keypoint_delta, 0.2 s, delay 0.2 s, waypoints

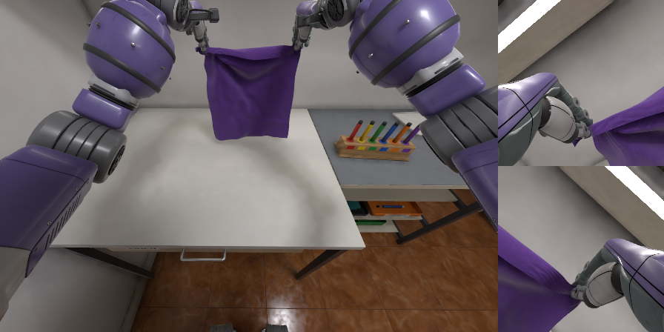R 145 133 595, 1 86 52, -19 -51 84, 0, tips 18 45 123, 22 55 127, 4 47 125, -13 47 121. L -137 133 597, 0 85 52, 4 52 -85, 0, tips 15 -39 125, 24 -51 126, 7 -51 125, -11 -43 56. Base. Head 0 49. Camera 1326, 0 75 66, 100 0 0

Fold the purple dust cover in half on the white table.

R500506495500500500500500500t504540472i497468483m502487491 L500506495500500500500500500t508453470i492525487m497521486r500500500 B500500500 E504500
